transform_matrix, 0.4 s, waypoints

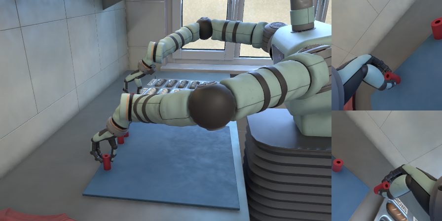R 651 -113 879, 0 0 -100, 100 0 0, 17, tips 13 24 105, 18 52 106, 3 53 105. L 647 237 803, 0 0 -100, -100 1 0, 18, tips 12 -20 104, 17 -52 106, 3 -50 106. Base. Camera 339 943 1270, 15 -91 -39, -99 -16 -1
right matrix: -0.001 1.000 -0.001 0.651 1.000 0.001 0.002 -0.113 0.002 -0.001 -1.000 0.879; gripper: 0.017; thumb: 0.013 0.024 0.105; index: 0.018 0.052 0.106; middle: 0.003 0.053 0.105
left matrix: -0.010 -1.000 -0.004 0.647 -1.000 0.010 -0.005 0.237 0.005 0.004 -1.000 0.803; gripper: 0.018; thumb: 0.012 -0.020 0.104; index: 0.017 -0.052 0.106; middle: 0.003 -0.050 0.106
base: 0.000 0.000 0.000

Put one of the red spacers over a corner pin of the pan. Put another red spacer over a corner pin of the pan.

right gripper: 0.002; thumb: 0.013 0.029 0.104; index: 0.018 0.049 0.104; middle: 0.003 0.052 0.105
left matrix: -0.010 -1.000 -0.004 0.647 -1.000 0.010 -0.005 0.236 0.005 0.004 -1.000 0.821; gripper: 0.002; thumb: 0.013 -0.027 0.104; index: 0.018 -0.047 0.105; middle: 0.004 -0.050 0.105
